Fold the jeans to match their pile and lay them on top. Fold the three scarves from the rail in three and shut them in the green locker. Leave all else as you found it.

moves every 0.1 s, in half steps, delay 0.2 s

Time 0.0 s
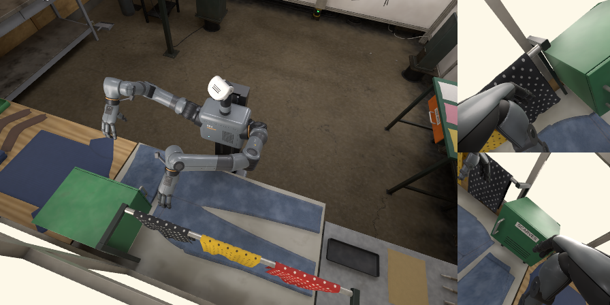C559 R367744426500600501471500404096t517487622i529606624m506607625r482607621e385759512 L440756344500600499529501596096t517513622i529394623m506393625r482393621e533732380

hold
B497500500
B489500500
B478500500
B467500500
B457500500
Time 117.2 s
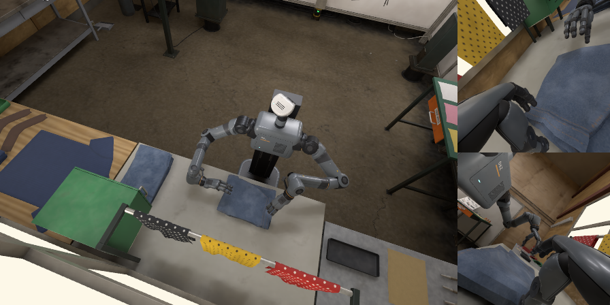C559 R507845388567571479568429479096t517487622i529605624m506607625r482607621e476836484 L586838357500600500578500562062t517493623i527414624m506414624r484414621e687819396

R516494495508500528500 L549484474
R526496492508500528500 L549484474
R535496490508500528500e478464489 L546484475
R537496489508500528500 L546486475
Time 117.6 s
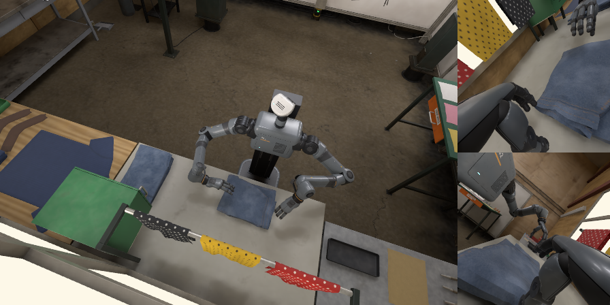C559 R509843387553583484579444476096t517487622i529605624m506607625r482607621e472830484 L597834352500600500578500562062t517493623i527414624m506414624r484414621e694815401

R537496489508500528500 L548488476
R537498489510500528500 L550488476
R535500490509500530500 L550488476
R532506492508500528500 L552490477
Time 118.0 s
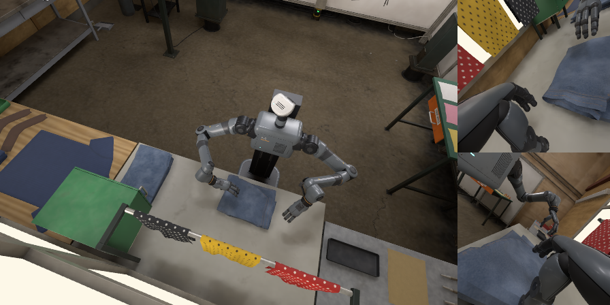C559 R516843385534593490589464473096t517487622i529605624m506607625r482607621e468823480 L607830346500600500579500562062t517493623i527414624m506414624r484414621e699812406

R530516493506500525500 L553490480500500500500
R525522494507500523500 L549490480
R520522496506500521500 L541492484
R514518496503500516500 L532496487
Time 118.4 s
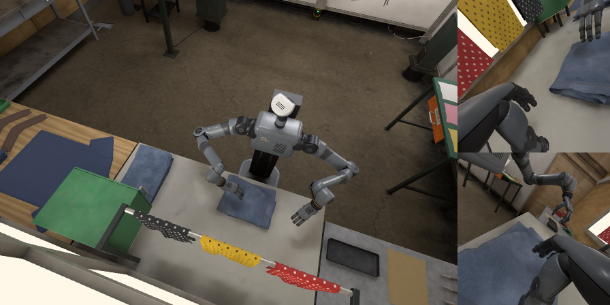C559 R523845383513599496595486471096t517487622i529605624m506607625r482607621e465818472 L619828341500600500579500562062t517493623i527414624m506414624r484414621e702811411

R509514497503500511500 L522498490
R504508499 L512498496
hold
hold
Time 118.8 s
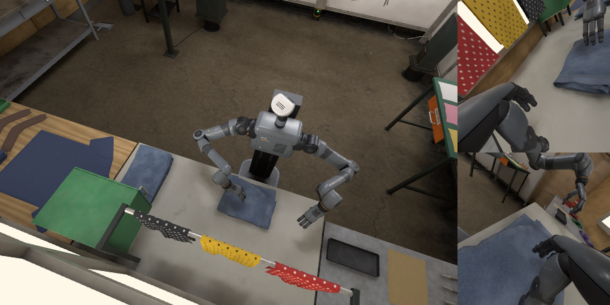C559 R525849383501600499596499471096t517487622i529605624m506607625r482607621e465817466 L626827338500600500579500562062t517493623i527414624m506414624r484414621e703811413

hold
R506508500499500497500
R516524497497500495500
R520532496498500493500
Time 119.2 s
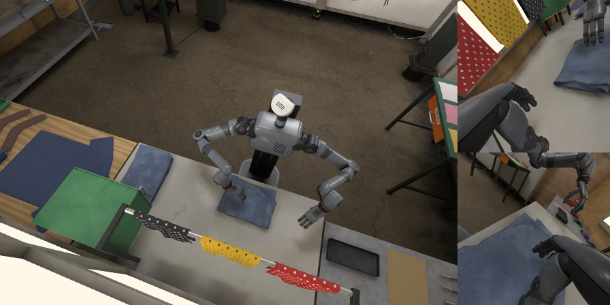C559 R526850383500600500596500470096t517487622i529605624m506607625r482607621e466817466 L626827338500600500579500562062t517493623i527414624m506414624r484414621e703811414

R518532496498500493500
R513524498
R506516500
R503508499
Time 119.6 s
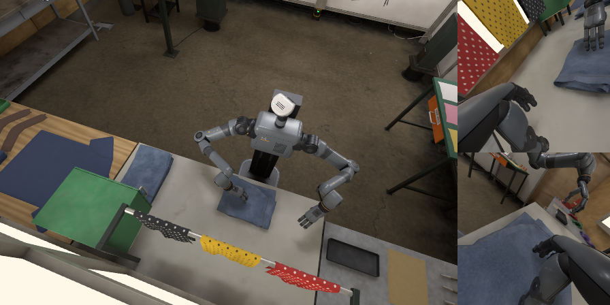C559 R529856382504600499595495471096t517487622i529605624m506607625r482607621e467821466 L626827338500600500579500562062t517493623i527414624m506414624r484414621e703811414

R502506501t501501501
R502506501
R502506501
R500508500
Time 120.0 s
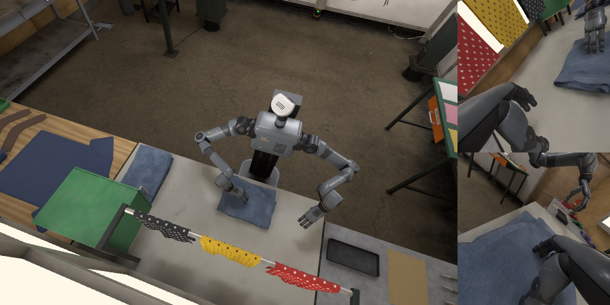C559 R530858382505600498595495471096t517486621i529605624m506607625r482607621e468822466 L626827338500600500579500562062t517493623i527414624m506414624r484414621e703811414

R500508500t500502501
hold
R500504500
R500506500t500503501m500501500
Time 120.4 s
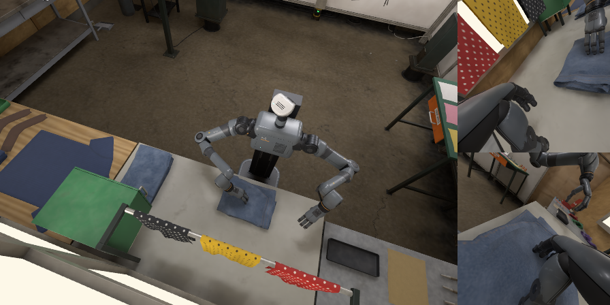C559 R530860382505600498595495471096t517486621i529605624m506607625r482607621e468823467 L626827338500600500579500562062t517493623i527414624m506414624r484414621e703811414

hold
R500506500i500502500
hold
R502506501
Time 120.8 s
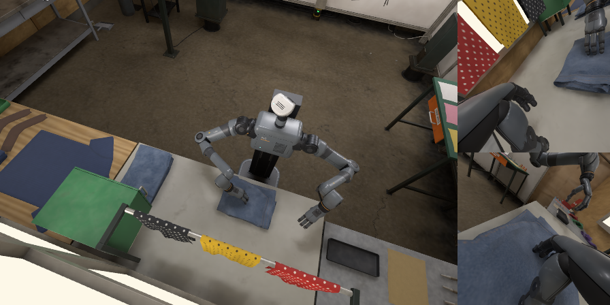C559 R530860382505600498595495471096t517486622i529605624m506607625r482607621e468823467 L626827338500600500579500562062t517493623i527414624m506414624r484414621e703811414

Rt501503501i500501500
R500506500
Rt501504501
Rm500501499
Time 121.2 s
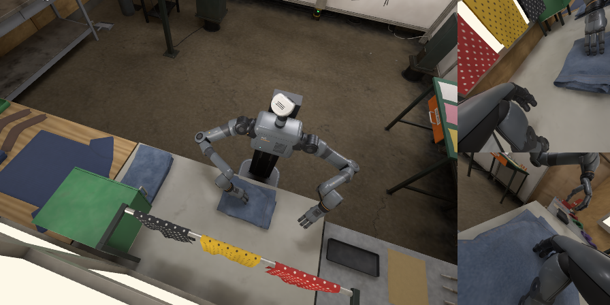C559 R530860382505600498595495471096t517486621i529607623m506607625r482607621e468823467 L626827338500600500579500562062t517493623i527414624m506414624r484414621e703811414

hold
hold
Rt500504501i500499500
Rt500505501
hold
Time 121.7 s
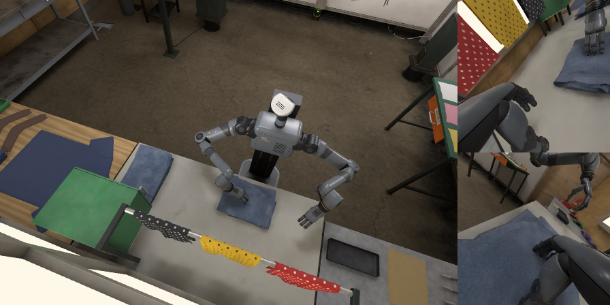C559 R530860382505600498595495471096t517486621i529607623m506607624r482607621e468823467 L626826338500600500579500562062t517493623i527414624m506414624r484414621e703811414

R502506501m500501501
R502508501t501508502i500495502m500496501r500496499
Rt501507502i500496502m500497501r500497499
Rt501508502i499493503m500494501r500494499
R502508501502500501500i499494502m500494500
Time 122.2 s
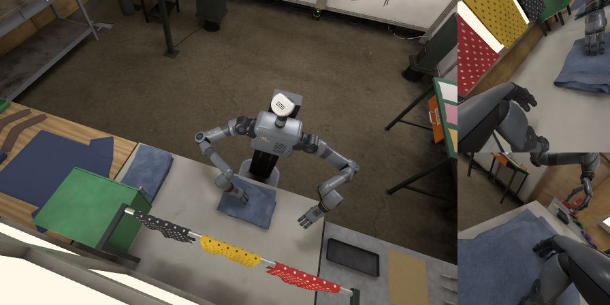C559 R530861382504600498595495471096t517489622i529607623m506607624r482606621e468823467 L626826338500600500579500562062t517493623i527414624m506414624r484414621e703811414

R503508499t500509503i500497501m500497500r500495500
R504508499502500501500t500506502i500496501m500495500r500498501
R504508499t500514503i500495502m500498501r500497501
Rt501527503i499489503m500495501
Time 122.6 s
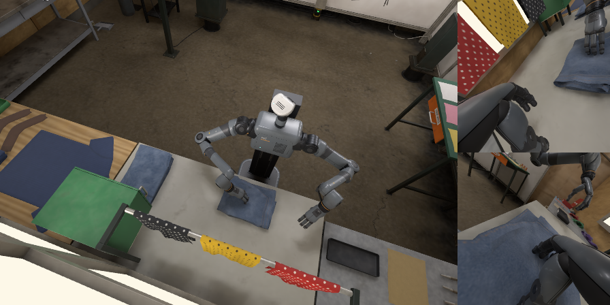C559 R531861381504600498596496471096t517489622i529602625m506604624r483601620e468823466 L626826338500600500579500562062t517493623i527414624m506414624r484414621e703811414

R503508499502500501500t502542501i499481503m500491501
R504510499t503547498i498477503m500488501
R504510499t503540495i499481501m500489501r500498500
R504510499t503535488i498477495m500477497r500495500
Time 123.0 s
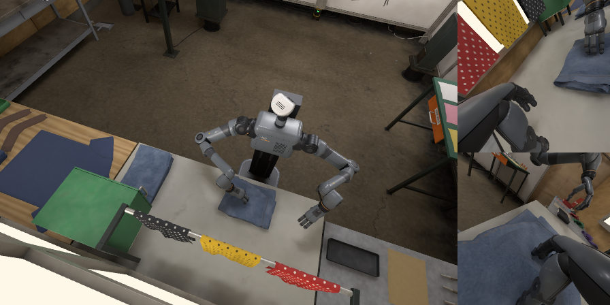C559 R532860381503600498596496471077t516503625i528594627m506600625r483598621e468823465 L626826338500600500579500562062t517493623i527414624m506414624r484414621e703811414

Rt503526489i498479493m500480497r501492500
R503510499t502512494i499486494m500488498
R502508501t501497500i499490497m500492500r501486500
R502508501t500482503i500500499m500498501
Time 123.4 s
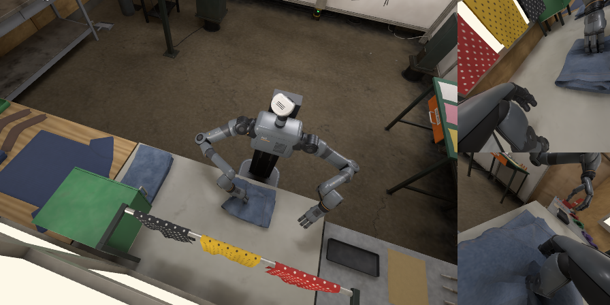C559 R533860381504600498595496471027t517536621i526578627m506581624r483593621e469824465 L626826338500600500579500562062t517493623i527414624m506414624r484414621e703811414

R502508501t500483503m500498501r501489500
R502508501t500478502i501508500m500505501r500499500
R503508499t500487501i500504501m500502501r500497500
R503508499t500487500i501507501m500506501r500502500
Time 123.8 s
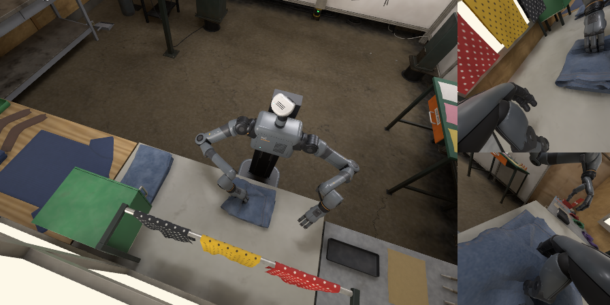C559 R534860381504600499595496471040t517521623i526576624m506578624r484580621e469824464 L627826338500600500578500562062t517493623i527414624m506414624r484414621e703811414

R504506499t501495500i500503501m500503501r500499500
R504508499t500503500i500499500m500501500r500496500
R504508499t501515499i500494499m500496499r501494500
R504508499t502529497i499487498m500493499
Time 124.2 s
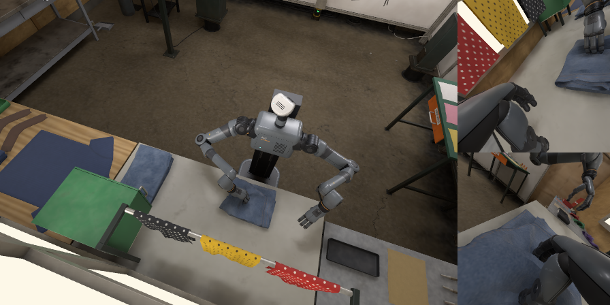C559 R534860380504600499596496471058t517506624i527581625m506580625r484580621e469824463 L626826338500600500579500562062t517493623i527414624m506414624r484414621e703811414

R504508499t503541491i498480496m500490498
R503508499t504541488i498478495m500488498r500495500
R503508499t503530490m500488498r501493500
R502510501t503520493i499484496m500489498r501491500
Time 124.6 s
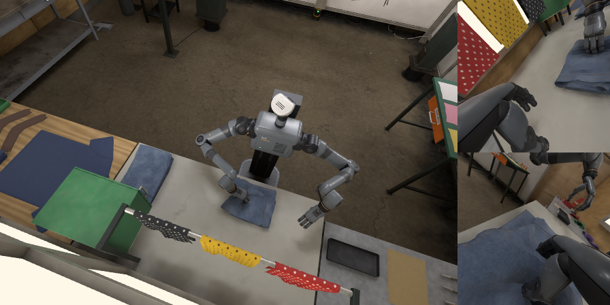C559 R535860380504600499596496471034t517524623i526572624m506575624r485576621e469824463 L626826338500600500579500562062t517493623i527414624m506414624r484414621e703811413

R500510500t502514496i499487498m500491499r501491500
R500510500t502512497i499488498r500495499
R503510499t502514496i499488498m500492499r500494498
Rt502517495i499487497m500491498
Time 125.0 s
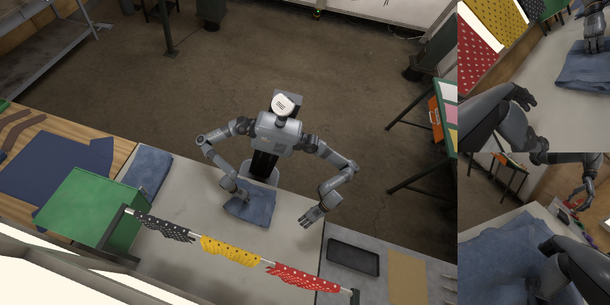C559 R536860380504600498596496471024t517530622i526569624m506571624r485571622e470825462 L626826338500600500579500562062t517493623i527414624m506414624r484414621e703811414

R502512501t502520494i499487497m500491498
R503510499t504530489i499482494m500489497r500495499
R503510499t504533486i498480493m500488496
R503510499t505535485i498479493m500487496r500495499
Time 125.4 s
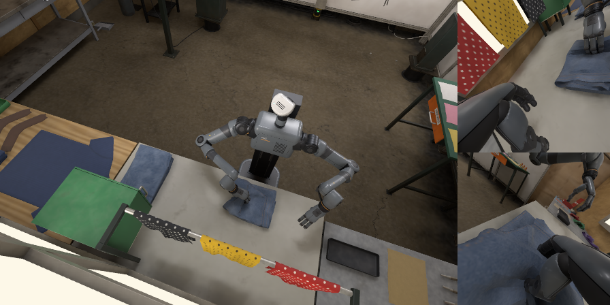C559 R537860380504600498596496471024t517528622i525567624m506569624r485569621e470825462 L626826338500600500579500562062t517493623i527414624m506414624r484414621e703811414

R504508499t505535485i498479493r500494499
R504510499t505536485i498478493m500487496
R505510497t505537484i498478492m500487496
Rm500486495r500494498
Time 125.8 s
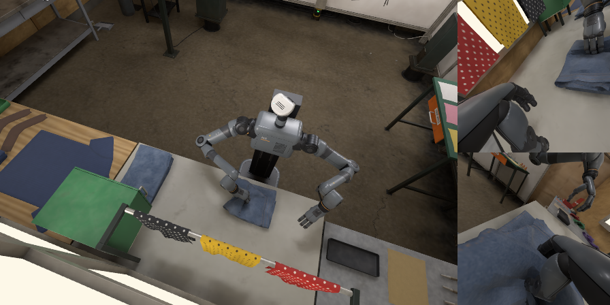C559 R538860379503600499596496471021t516528622i525566624m506567624r486567621e470825461 L626826338500600500579500562062t517493623i527414624m506414624r484414621e703811413

R504510499t505538483i498477491
R507508498
hold
R505510497
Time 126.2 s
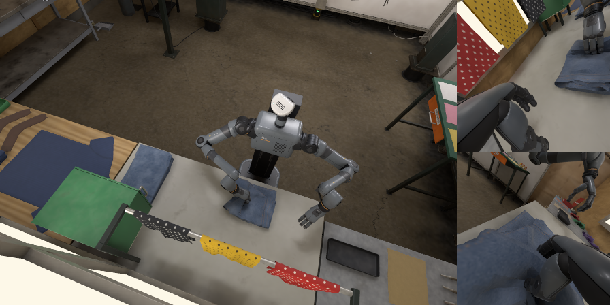C559 R538860379503600499595496470021t516528623i525565624m506566624r486566621e470825460 L626826338500600500579500562062t517493623i527414624m506414624r484414621e703811413

R505508497t506539482
R504508499
hold
hold
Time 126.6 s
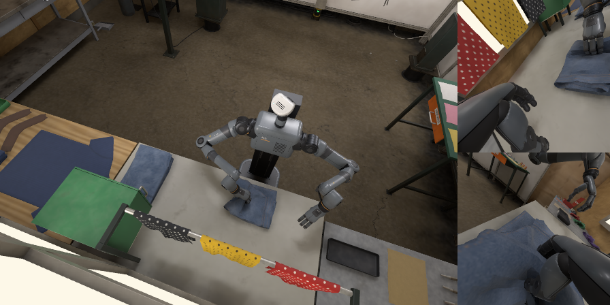C559 R539860379503600499595497470021t516528623i525564624m506565624r486566621e471825460 L626826338500600500579500562062t517493623i527414624m506414624r484414621e703811413

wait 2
R503498499
R504486499
R507472498m500486495
R508458496
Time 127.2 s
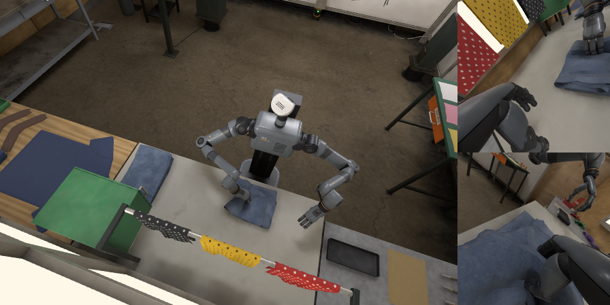C559 R539859379503600499596497471021t516528623i525564624m506565624r486566621e471825459 L626826338500600500579500562062t517493623i527414624m506414624r484414621e703811414

R506452496t506540482
R506450496i498477491
R508448494499498497500
R509450492499498496500i498476491m500486495
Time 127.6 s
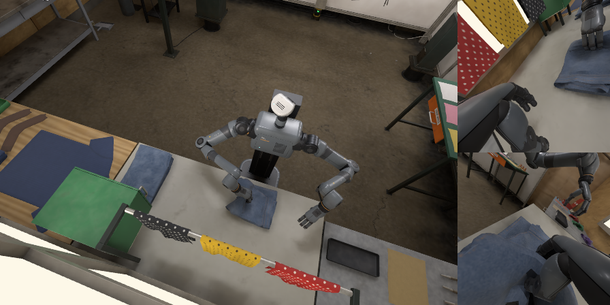C559 R541852378503600499596497471020t516528623i525564624m506564624r486565620e470823457 L626827338500600500578500562062t517493623i527414624m506414624r484414621e703811414

R509450492499500496500
R509452492499500497500t506540482
R507450492497500497500i498475490
R508450490497500495500
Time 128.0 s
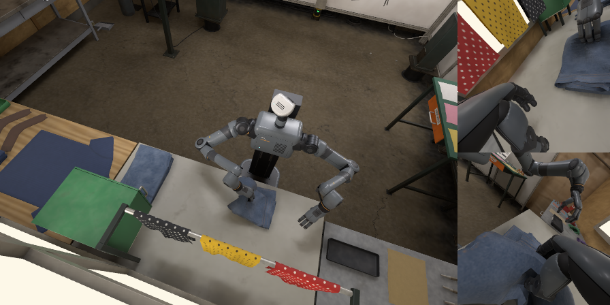C559 R543841377506600499596494471020t516528623i525565625m506565625r486565620e470821453 L626827338500600500578500562062t517493623i527414624m506414624r484414621e703811414

R507452492t506541481m500485494
R504452493499502497500
R501452492499504496500
R501450492497506495500
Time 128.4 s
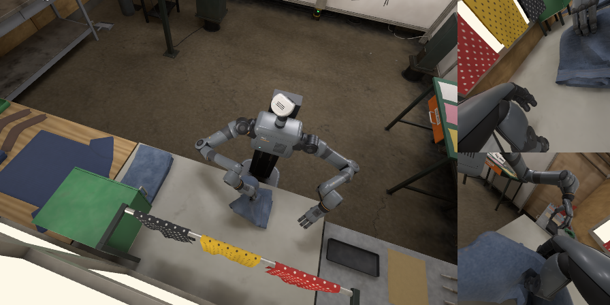C559 R545831375509600497595491471020t516528623i525565625m506565625r486565620e471818448 L626827338500600500579500562062t517493623i527414624m506414624r484414621e703811414

R501450492497508495500
R499450491497508495500
R497450491497508495500
R499450491497506495500
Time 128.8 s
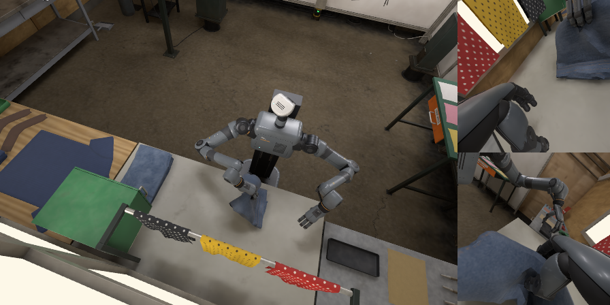C559 R545821373512599496594487467020t516529623i525565625m506565625r486565620e470815445 L626827338500600500579500562062t517493623i527414624m506414624r484414621e703811413

R497452491497506495500
R497452491497508495500
R497456491499508496500m500484494
R498462493499506496500
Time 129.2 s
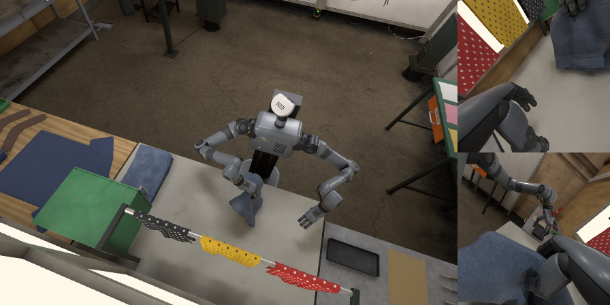C559 R544811370515599493591483463020t516529623i525565625m506565625r486565620e470812443 L626827338500600500579500562062t517493623i527414624m506414624r484414621e703811413

R499470496499504497500
R499476496i498474489
R499486497499502497500
hold
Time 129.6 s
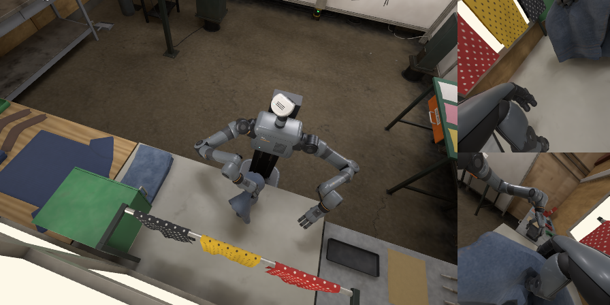C559 R544804368517598492589481459020t515529623i525565625m506565625r486565620e471809440 L626827338500600500579500562062t517493623i527414624m506414624r484414621e703811413

hold
hold
hold
hold
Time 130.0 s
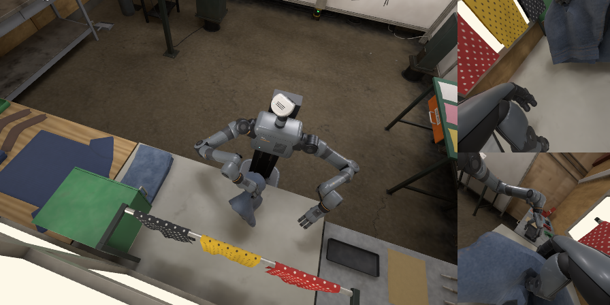C559 R544802368518598492588480458020t515529623i525565625m506565626r486565620e471809440 L626827338500600500579500562062t517493623i527414624m506414624r484414621e703811414

hold
hold
hold
hold
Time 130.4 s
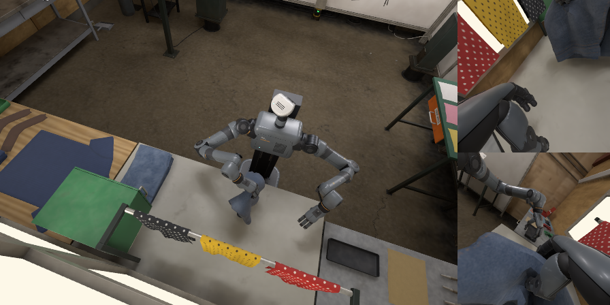C559 R544802368518598492588480458020t515529623i525565625m506565626r486565620e471809440 L626827338500600500579500562062t517493623i527414624m506414624r484414621e703811414

hold
hold
hold
hold
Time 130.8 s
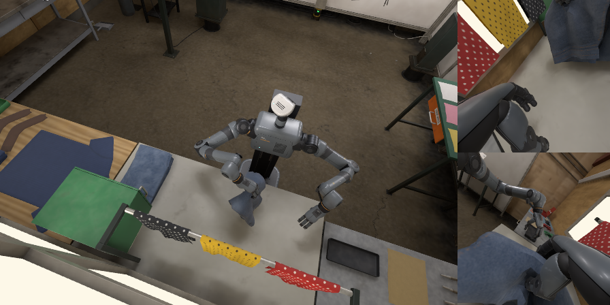C559 R544802368518598492588480458020t515529623i525565625m506565626r486565620e471809440 L626827338500600500579500562062t517493623i527414624m506414624r484414621e703811414

hold
hold
hold
hold
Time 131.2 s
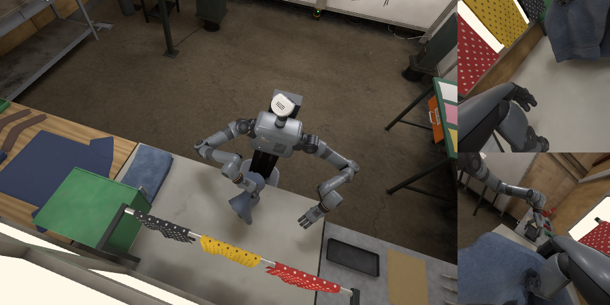C559 R544802368518598492588480458020t515529623i525565625m506565626r486565620e471809440 L626827338500600500579500562062t517493623i527414624m506414624r484414621e703811414

hold
hold
R501486503e498488499 L501490503e501490503
R501470503e498472499 L501474503e501474503
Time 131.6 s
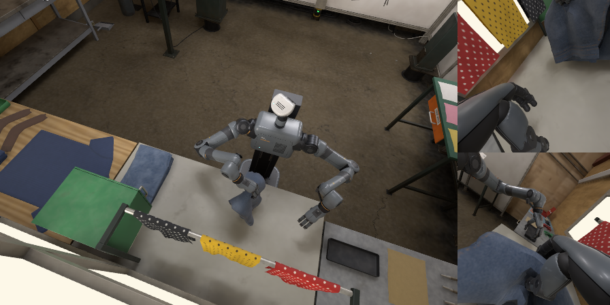C559 R544802368518598492588480458020t515529623i525565625m506565626r486565620e471809440 L626827338500600500579500562062t517493623i527414624m506414624r484414621e703811414

R499456502e500460500 L499460502e500460500
R499448502e501454498 L499452502e500454500
R499446502e501452498 L502450501e500454500
R499452502e500454500 L502454501e502456501
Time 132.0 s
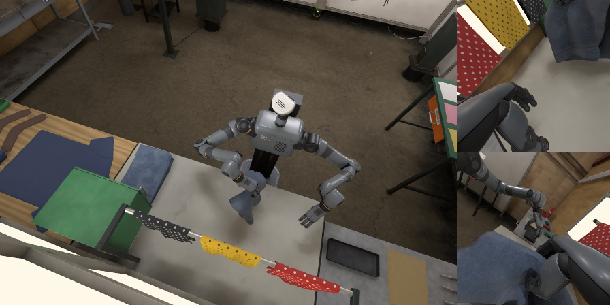C559 R544798368518598492588480458020t515529623i525565625m506565626r486565620e471804440 L626823338500600500579500562062t517493623i527414624m506414624r484414621e703806414

R501464503e499462502 L500468500e501464503
R501482503 L499486502e503482505
hold
R500496500
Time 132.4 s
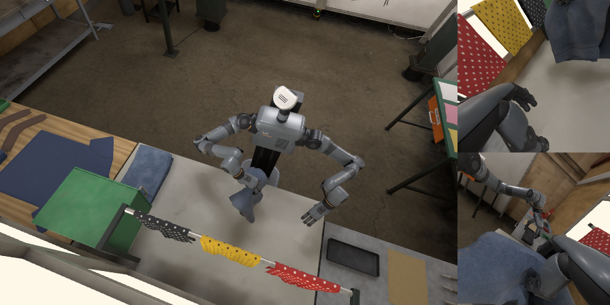C559 R544787368518598492589480458020t515529623i525565625m506565626r486565620e471794440 L626812338500600500579500562062t517493623i527414624m506414624r484414621e703796413

hold
hold
hold
hold
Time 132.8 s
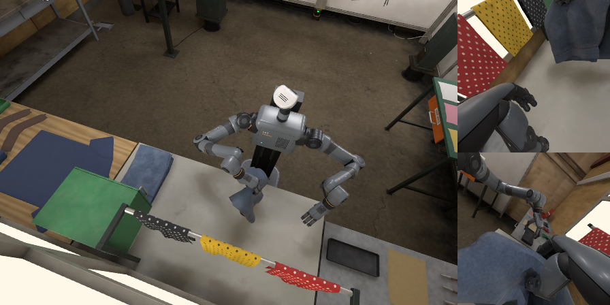C559 R544787368518598492588480458020t515529623i525565625m506565626r486565620e471794440 L626812338500600500579500562062t517493623i527414624m506414624r484414621e703796414

B500500497
L500498500 B500500491
B500500483
B500500477
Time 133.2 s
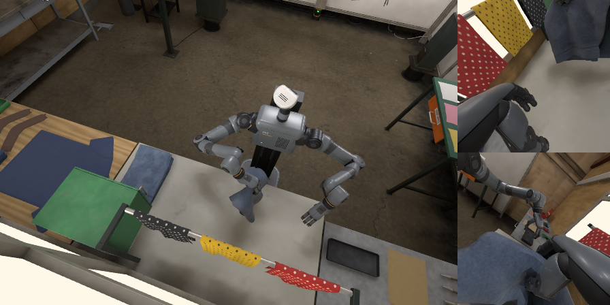C559 R544787368518598492588480458020t515529623i525565625m506565626r486565620e471794440 L626812338500600500579500562062t517493623i527414624m506414624r484414621e703795414

R497496503 B500500471
Rt507541481 B500500466
B500500461
L497498501 B500500456
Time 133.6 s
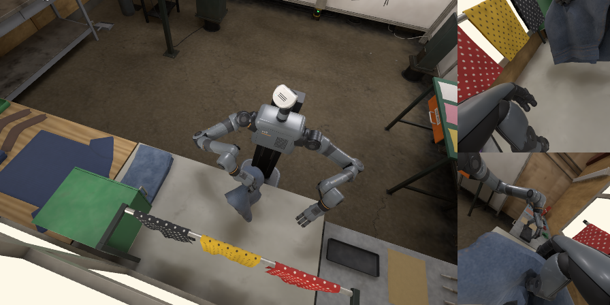C559 R537787371517598491586480452020t515529623i525565625m506565626r486565620e468794448 L617812336500600500582500557062t517493623i527414624m506414624r484414621e699795406

B500500451
R497494503 B500500446
B500500442
B500500438
